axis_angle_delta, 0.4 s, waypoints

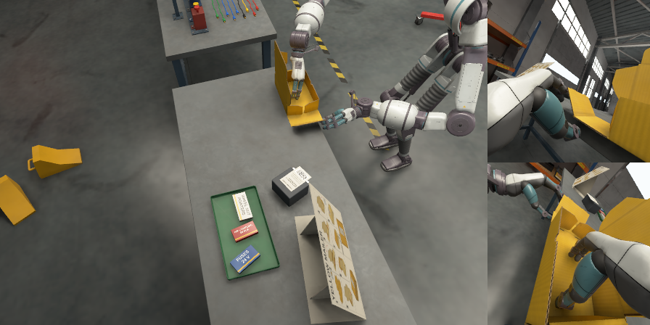R 751 -35 822, 12 -3 -99, 32 95 1, 102, tips 20 -4 153, 29 120 154, 6 118 154. L 686 228 810, 96 -8 -25, -22 -78 -59, 75, tips 21 -10 153, 30 -105 154, 6 -106 154. Base. Camera 1248 1320 2149, -7 -58 -81, -97 22 -8

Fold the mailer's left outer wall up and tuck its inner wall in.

right position: 0.0 -0.3 -1.5; rotation: -0.59 0.81 0.03 0.4; gripper: 9.8; thumb: 0.1 0.3 0.1; index: 0.1 -0.2 0.1; middle: 0.0 -0.1 0.0
left position: 3.0 -0.6 2.5; rotation: 0.60 0.53 -0.60 18.7; gripper: 7.5; thumb: 0.0 0.0 0.0; middle: 0.0 0.0 0.0
